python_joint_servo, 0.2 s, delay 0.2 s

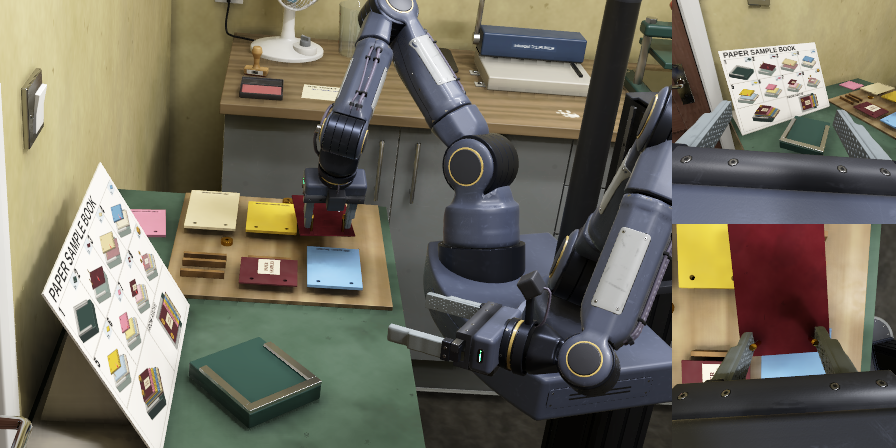R joints 53 34 68 130 -71 83 160, 312 -295 93, -7 -38 -92, -98 18 0, 65. L joints 52 11 0 116 72 84 33, 405 326 271, 69 -72 -7, -72 -68 -9, 110. Torso joints 535. Base. Camera 920 1366 966, -32 -84 -44, -95 31 9
right.servo_j([0.930, 0.601, 1.194, 2.275, -1.232, 1.452, 2.785])
right.gripper.move(0.065)
left.servo_j([0.914, 0.190, -0.008, 2.022, 1.254, 1.466, 0.580])
left.gripper.move(0.110)
torso.move(0.535)
base.move(0.000, 0.000, 0.000)

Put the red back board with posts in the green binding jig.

right.servo_j([0.538, 0.807, 1.100, 2.125, -1.236, 1.581, 2.902])
right.gripper.move(0.054)
left.servo_j([0.915, 0.190, -0.008, 2.022, 1.253, 1.468, 0.580])
